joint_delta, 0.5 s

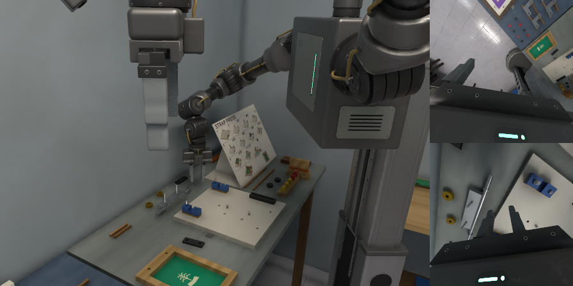R joints 50 50 -79 99 -72 -27 33, 414 -352 94, 0 0 -100, -99 -16 0, 32. L joints -15 139 16 104 -69 44 127, 428 478 586, 0 0 -100, 0 -100 0, 110. Torso joints 928. Base. Camera 381 856 703, -3 -93 -36, -100 2 2

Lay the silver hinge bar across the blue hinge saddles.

R557382497296493540795536 L502500500501499501500500 T499 B500500500
